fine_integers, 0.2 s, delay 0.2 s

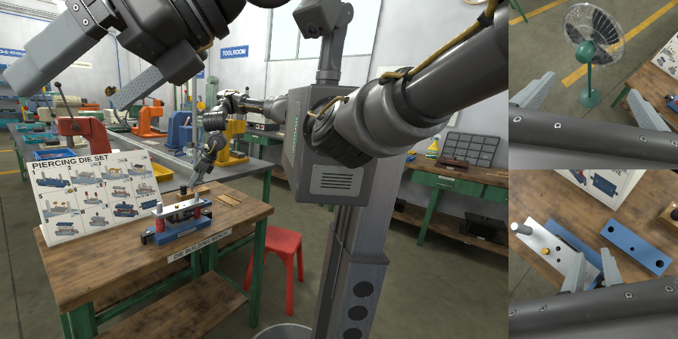R 493 -245 172, 51 6 -86, 10 -99 0, 24. L 409 449 530, 80 4 -60, -6 -99 -15, 110. Base. Camera 237 702 536, 0 -96 -29, -100 -1 6
49270,-24509,17245,-29924,-1512,-8318,2449,40856,44930,53016,-27118,1879,-13499,11000,0,0,0

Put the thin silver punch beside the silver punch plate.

49899,-34508,16169,-30447,1786,-8473,2449,40870,44936,53048,-27108,1875,-13495,11000,-3,-2,1
